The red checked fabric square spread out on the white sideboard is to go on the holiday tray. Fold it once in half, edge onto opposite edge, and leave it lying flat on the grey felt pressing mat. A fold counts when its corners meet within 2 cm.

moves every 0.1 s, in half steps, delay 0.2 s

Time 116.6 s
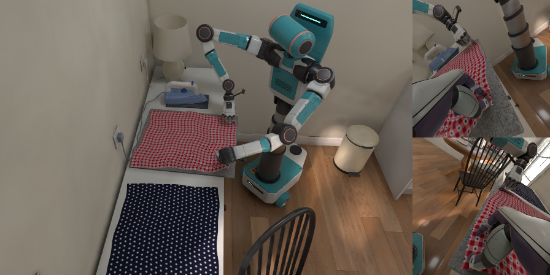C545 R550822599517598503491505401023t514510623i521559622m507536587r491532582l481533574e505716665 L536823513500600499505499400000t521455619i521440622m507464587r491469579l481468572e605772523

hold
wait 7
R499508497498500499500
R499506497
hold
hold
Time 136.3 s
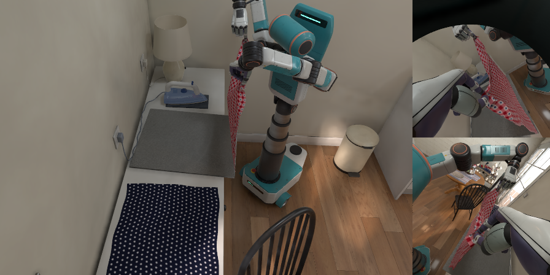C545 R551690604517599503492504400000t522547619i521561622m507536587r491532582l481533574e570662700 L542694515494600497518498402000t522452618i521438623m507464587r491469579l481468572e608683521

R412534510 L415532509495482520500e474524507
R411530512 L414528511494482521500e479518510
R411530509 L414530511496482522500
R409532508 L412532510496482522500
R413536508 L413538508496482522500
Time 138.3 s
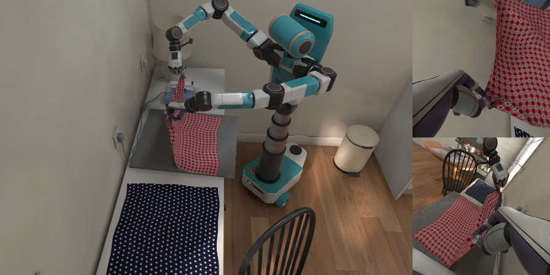C545 R472755611518598503492505400000t522547619i521561622m507536587r491532582l481533574e521690685 L464759522449580469569516429000t522452618i521438623m507464587r491469579l481468572e582725532

R481532502 L482532504497492510500
L494510504
hold
hold
hold
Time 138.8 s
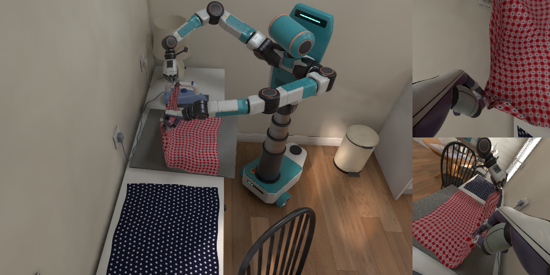C545 R467764612518598503492504400000t522547619i521561622m507536587r491532582l481533574e518694683 L458768523444574463572521434000t522452618i521438623m507464587r491469579l481468572e581731534

L503498499
hold
hold
hold
hold
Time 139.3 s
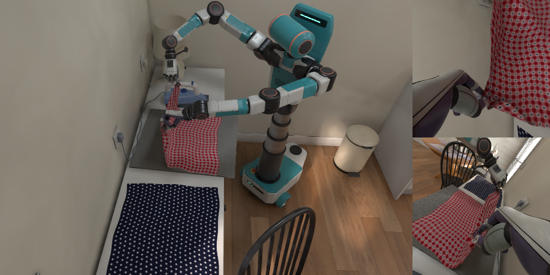C545 R467764612517598503491504400000t522547619i521561622m507536587r491532582l481533574e518694684 L459768523444574463572521433000t522452618i521438623m507464587r491469579l481468572e581730534

hold
hold
hold
hold
hold
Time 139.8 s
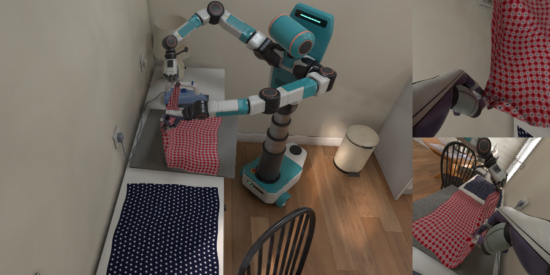C545 R467764612517598503491504400000t522547619i521561622m507536587r491532582l481533574e518694684 L459768523444574463572521434000t522452618i521438623m507464587r491469579l481468572e581730534

hold
R513510497499502502500e504506511 L513508496500508496500
R526520493501504503500e507506517 L528518494500516491500
R539530488500504504500e509500518 L541526489502522487500
R548536484499504506500e512494517 L551530487501526485500
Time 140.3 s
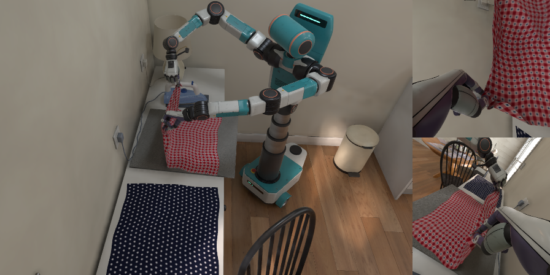C545 R469766611517599503490504401000t522547619i521561622m507536587r491532582l481533574e519695685 L461770523445576466568518429000t522452618i521438623m507464587r491469579l481468572e583732531

R550540485499506506500 L555534487499528484500
R550542485499506506500 L555538487502528483500
R553544484499506506500 L556542486502528483500
R557548484499506506500 L561544486499528484500
R559552480499506506500 L564546483497528483500
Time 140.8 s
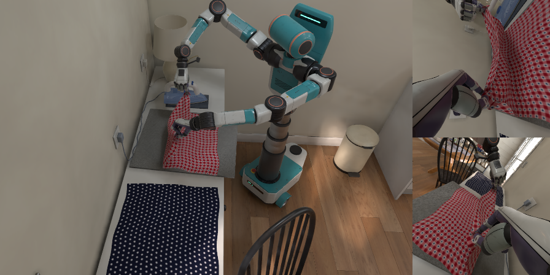C545 R483778606511599501485503401000t522547619i521561622m507536587r491532582l481533574e521692688 L476781519450584481550510414000t522452618i521438623m507464587r491469579l481468572e588736525

R562554479499506506500 L566548484497528483500
R560556483499506506500 L565552486499526484500
R560556483500506504500 L564552487499524484500
R559556480500506504500 L564552485497524483500
R557556479499506506500 L563552487496524485500e506510492
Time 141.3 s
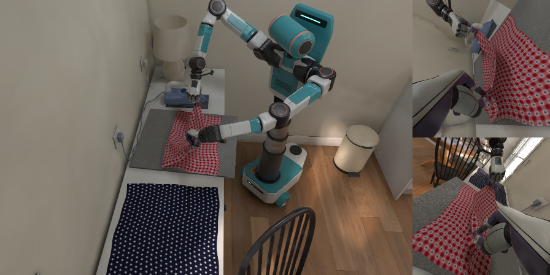C545 R499793601505600501479502402000t522547619i521561622m507536587r491531582l481533574e519686676 L494795516459591491527502404000t522452618i521438623m507464587r491469579l481468572e593742519

R554552482497504505500 L558548487497522487500
R549546487498504504500e479520445 L553542488497520487500
R541542489498504504500e479526458 L547538492496516489500
R536534491498504504500e481528470 L538530496497514492500
R521518493e489518486 L522516496498508495500
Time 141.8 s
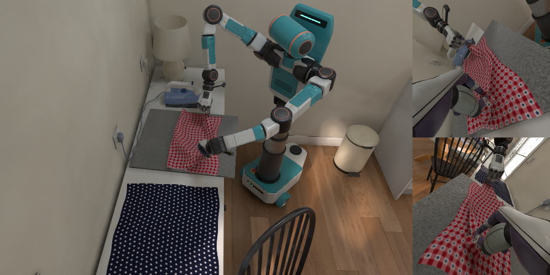C545 R513808597501600500474500403000t522547619i521561622m507536587r491531582l481533574e513688658 L510808512469595495507497400000t522452618i521438623m507464587r491469579l481468572e596745517

Re496506494
R500500500
hold
L502500501
R502498501
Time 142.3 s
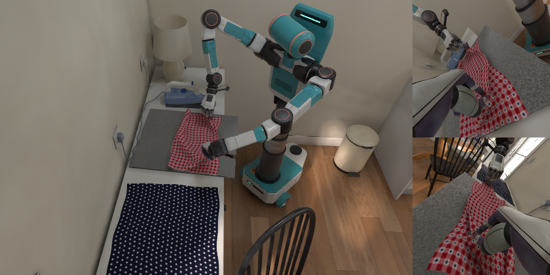C545 R516810595500600499473499404000t522547619i521561622m507536587r491531582l481533574e512690655 L513810512471595495503496400000t522452618i521438623m507464587r491469579l481468572e596746517

R513500504e499504506 L510502498503502499500
R527504509e496512513 L521506497
R535508511e493518514 L530508495504502500500
R538510513e492522516 L533510492504504500500
R539516511502500501500e490526506 L531516491506504501500
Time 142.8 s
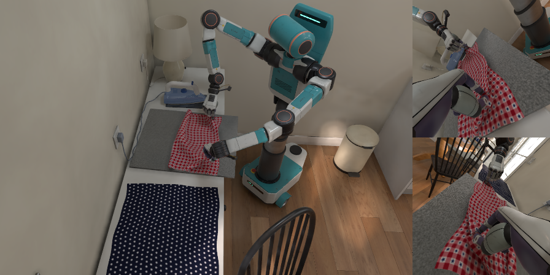C545 R521811597500600499473499404000t522547619i521561622m507536587r491531582l481533574e511693658 L517812511471596498502498400000t522452618i521438623m507464587r491469579l481468572e600747514

R536522509e487532500 L529520496507506499500
R521526502e486540506 L517526502505504498500
R504528497e487538504 L503528508
R493526496e491530496 L495526511
R492520494 L494520508
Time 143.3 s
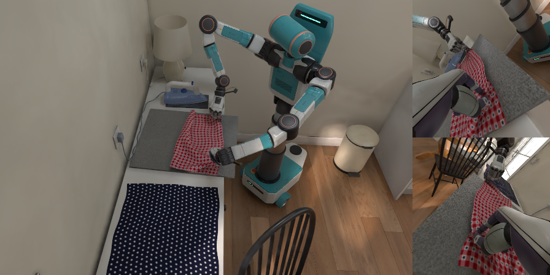C545 R528818598500600500473500404000t522547619i521561622m507536587r491531582l481533574e507702659 L522818511472596503498503400000t522452618i521438623m507464587r491469579l481468572e603751513

R494510495 L497512505
hold
L500496500
R502500501 L500498500
L497500501
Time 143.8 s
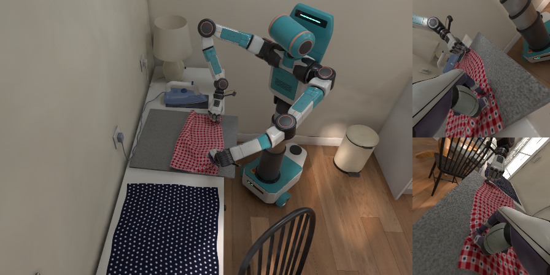C545 R526820597500600500473500404000t522547619i521561622m507536587r491531582l481533574e507704658 L522821512472596503499503400000t522452618i521438623m507464587r491469579l481468572e601753515

hold
hold
hold
hold
L503498499
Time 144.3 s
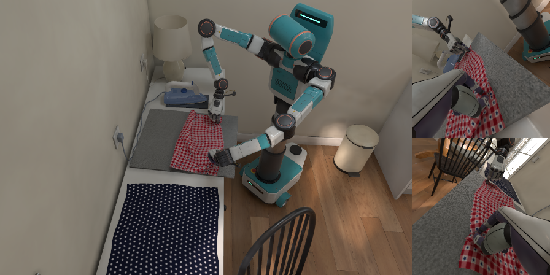C545 R526821597500600500473500404000t522547619i521561622m507536587r491531582l481533574e506705658 L521821512472596503498503400000t522452618i521438623m507464587r491469579l481468572e601753515

L504498497
hold
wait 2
R500500500
R500502500 L500504500
R500506500 L500506500
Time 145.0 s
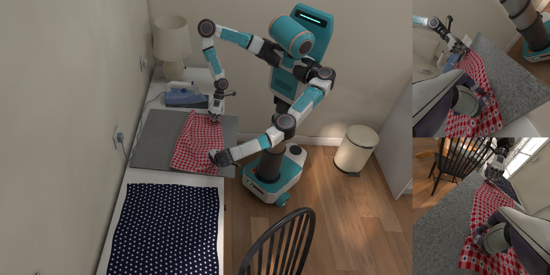C545 R526821597500600500473500404000t522547619i521561622m507536587r491531582l481533574e506705658 L521821511472596503498503400000t522452618i521438623m507464587r491469579l481468572e601753515

R500506500 L499506502
R500504500 L497506501
L497506501
Li500505499
L500506500i500508498
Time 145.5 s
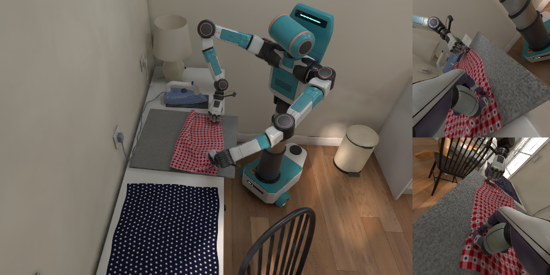C545 R526822597500600500473500404000t522547619i521561622m507536587r491531582l481533574e506706658 L521822511471596503498503400000t522452618i521438623m507464587r491469579l481468572e599754517

Li500511497
Li500510497
Li500508498
R500502500 Li499506499
hold
R500502500 Li499507498
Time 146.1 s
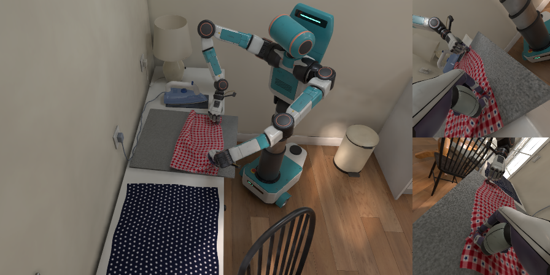C545 R526822597500600500473500404000t522547619i521561622m507536587r491531582l481533574e506706658 L521822511471596503498503400000t523452618i522438623m507464587r491469579l481468572e599754517

Li499510497
Li499509498
Li500506499
R500504500 Li500507498
Li501510497
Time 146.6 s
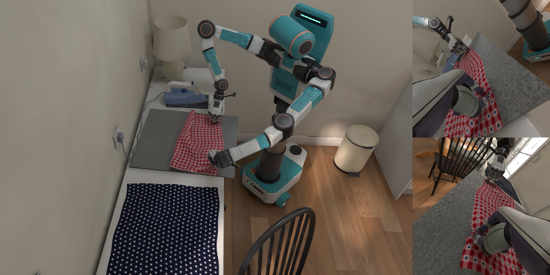C545 R526822597500600500473500404000t522547619i521561622m507536587r491531582l481533574e506706658 L521822511472596503498503400000t522452618i521438623m507464587r491469579l481468572e599754517

Li501509498
Li501506499
R499500502
L502508501i499510497
R501502498 L502508501500500500500i498510497
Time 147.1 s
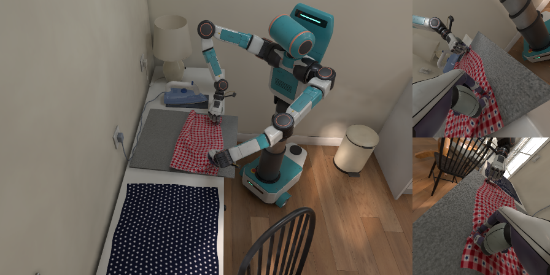C545 R526822597500600500473500404000t522547619i521561623m507536587r491531582l481533574e506707658 L521822512471596503498503400000t523452618i522438623m507464587r491469579l481468572e599754517

R501504498 L503508499i497509498
Li497507498
hold
Li501510497
R499502502 L499504502
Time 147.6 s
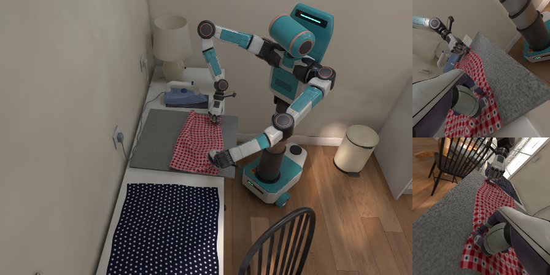C545 R526822597500600500473500404000t522546619i521560622m507536587r491531582l481533574e506707658 L521823511471596504498503400000t522452618i519439622m507464587r491469579l481468572e599754517

Lt501493497i502510498
Li502506499
R500502500 Lt500494497i502507498
Li501511497
Li501509498
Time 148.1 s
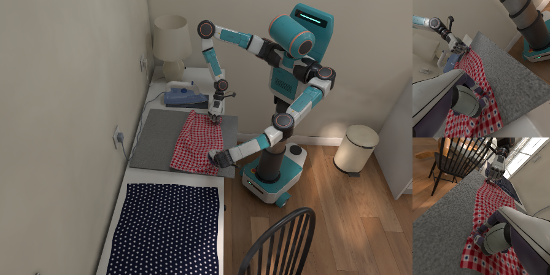C545 R526822597500600500473500404000t522546619i521561622m507536587r491531582l481533574e506707658 L521822512471596504499503400000t523453618i521439623m507464587r491469579l481468572e599754517

Li500507498
R499488502 L503494499i498508498
R497468501 L501474498i497510497
R496440503 L497442501498496499500i498506499
R495416506e536414522 L494414504498494499500i500503499
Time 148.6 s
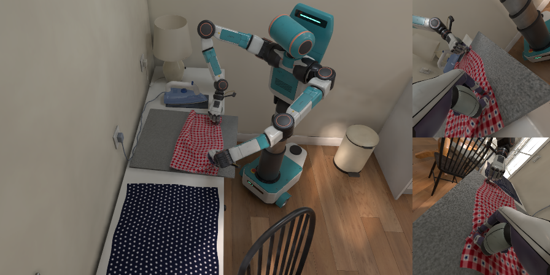C545 R526821597500600500473500404000t522547619i521561622m507536587r491531582l481533574e507704659 L521821511471596504498503400000t524453618i522439623m507464587r491469579l481468572e600753515

R488402505500498500500e550400525 L491402504501494498500i500503499
R484400505500496496500e561400530 L487400503501494498500i500502499
R479402505 L482404504500492496500
R477404506502500501500 L476404508501490494500
R471406508501502503500 L470406507502488492500e470446521
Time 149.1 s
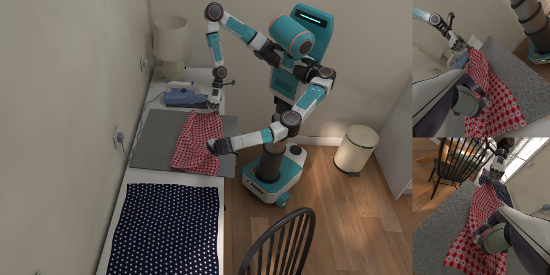C545 R523796599502600499475500403000t522547619i521561622m507536587r491531582l481533574e521678668 L518797512473596501504502400000t523452618i521438623m507464587r491469579l481468572e603740509

R467406508501502503500 L464406504501488494500e460442531
R461408507499502502500 L460408509499486497500
R459410506 L459410511497484501500
R454412506 L454412511495480506500
R451414509 L453414510493476510500
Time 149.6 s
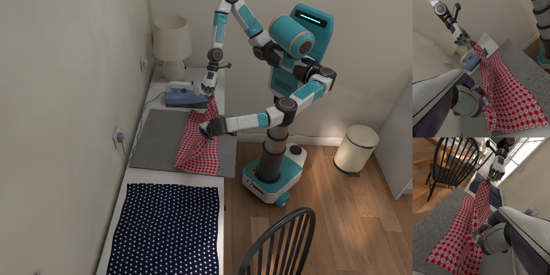C545 R513770601500600499473499404000t522547619i521561622m507536587r491531582l481533574e541662676 L508771514478597499517503401000t523451618i521437623m507464587r491469579l481468572e593725517

R446418509e526494524 L447418512493474514500
R442424509e505512534 L443424512494474517500
R434440512e487522531 L436440515496472521500
R431456513e474530525 L433458513496472522500
R428482511e462536514 L429484512496472522500
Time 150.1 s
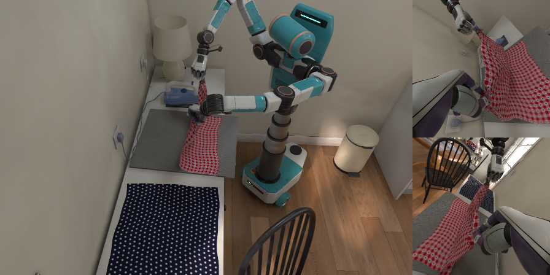C545 R498748603500600499473499404000t522547619i521561622m507536587r491531582l481533574e546662683 L493748517468594487539501408000t523451618i521437623m507464587r491469579l481468572e590715523

R424510513e450538502 L425510512497472523500
R422538513 L424540513499474524500
R428558511 L428560513499474524500
R440564508 L441570511499476520500
R453564508 L453568510498482517500
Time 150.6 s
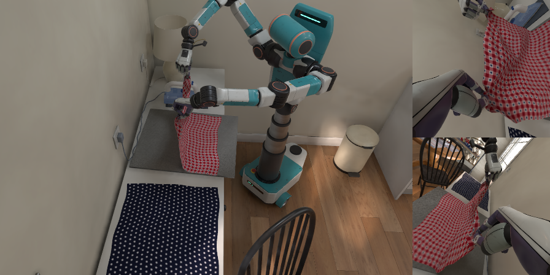C545 R477750607500600499473500404000t522547619i521561622m507536587r491531582l481533574e533673684 L473750520454585475561510422000t523451618i521437623m507464587r491469579l481468572e585720529

R465556507 L465560507497486514500e491534513
R475546505 L476552508498488513500e495526506
R487528504 L487532503498492508500
hold
R502502501 L502502501
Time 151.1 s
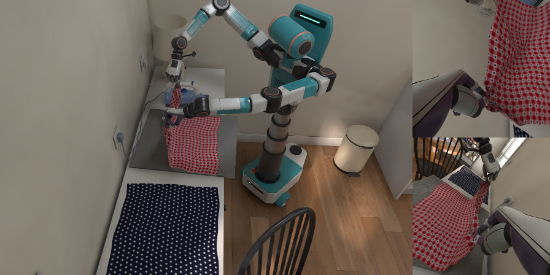C545 R466765608500600499474499404000t522547619i521561622m507536587r491531582l481533574e524683682 L462766522448579467571518432000t523451618i521437623m507464587r491469579l481468572e582728532

R500500500 L499500502
hold
hold
hold
R503498499 L503500499
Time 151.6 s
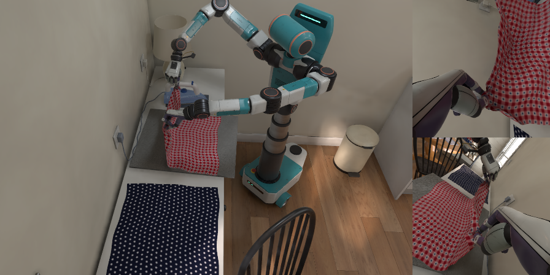C545 R466766608500600499473499404000t522547619i521561622m507536587r491531582l481533574e524683682 L461766522448578466571518432000t523451618i521437623m507464587r491469579l481468572e582729533

hold
hold
hold
hold
hold
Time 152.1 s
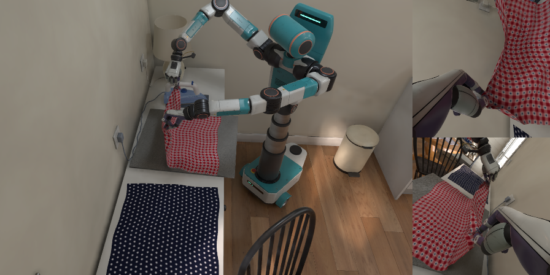C545 R466766608500600499473499404000t522547619i521561622m507536587r491531582l481533574e524683682 L461767522448578466571518432000t523451618i521437623m507464587r491469579l481468572e582729532

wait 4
R503498499 L503498499
R514496498 L513496496499506497500
R528494498 L527492491500514491500
R542494496 L542492487500520487500
R554498496 L551496487497526483500
R560508492 L556504486497526479500
R563516491 L559512485498524477500
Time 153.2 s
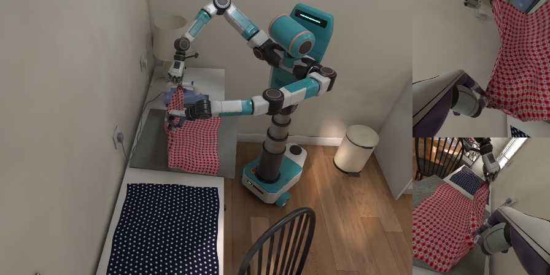C545 R473765608500600499473499404000t522547619i521561622m507536587r491531582l481533574e528679684 L468766520450582471563512424000t523451618i521437623m507464587r491469579l481468572e585727527

R565522490 L562520484500524478500
R564526487 L564528485500524478500
R564534487 L564534483501526480500
R564540487 L564538485502528483500
R563542487 L562542484503526486500
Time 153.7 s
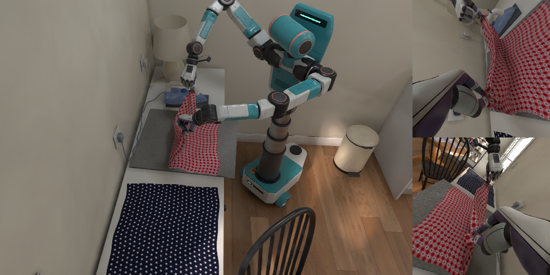C545 R491771605499600499473499404000t522547619i521561622m507536587r491531582l481533574e531673681 L485771516462590481544500410000t523451618i521437623m507464587r491469579l481468572e589728522

R561544486500498500500 L559546485504526487500
R556550486 L556552486505526489500e511520492
R551554487 L552554486504524493500
R547558487 L549560487502522496500
R542560487e462524445 L543562490503520499500
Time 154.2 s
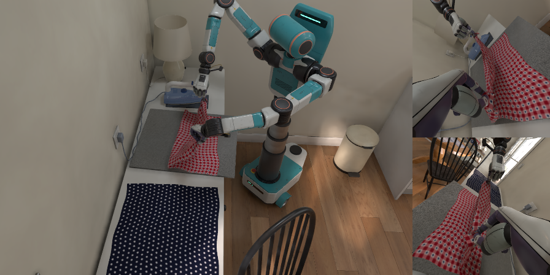C545 R507784601500600499474499403000t522547619i521561622m507536587r491531582l481533574e527674672 L502784512469595493520499402000t523451618i521437623m507464587r491469579l481468572e594734517

R534558490e462530450 L534558490502516501500
R527552491500500500500e463540470 L529552492501514503500
R523544494e470540480 L524542496501512503500
R520534496e476536490 L517532497499508502500
R508518497e487522498 L509520496500504500500
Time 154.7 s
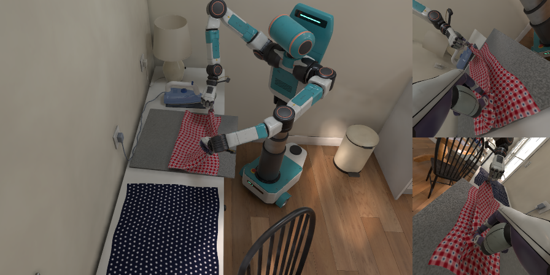C545 R517800598500600500474500403000t522547619i521561622m507536587r491531582l481533574e517683661 L512800510467594500503501400000t523451618i521437623m507464587r491469579l481468572e597743515

R501504498e496506500 L504506497
Re500502500 L502498501
hold
hold
hold
